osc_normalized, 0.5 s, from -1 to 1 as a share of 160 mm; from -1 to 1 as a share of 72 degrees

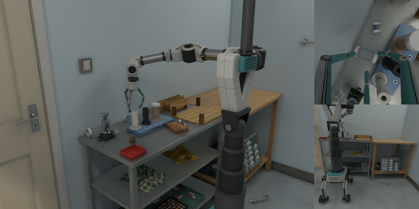R 715 58 942, 23 -15 -96, -97 2 -23, 79, tips 0 -46 199, 40 23 199, -40 23 199. Base. Camera -605 1181 1506, 67 -68 -30, -72 -69 -1

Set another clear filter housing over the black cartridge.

[0.015, 0.019, -0.104, -0.025, -0.001, 0.067, 0.09, 0.000, 0.000, 0.000, 0.000, 0.000, 0.000, 0.000, 0.000, 0.000, 0.000, 0.000, 0.000]
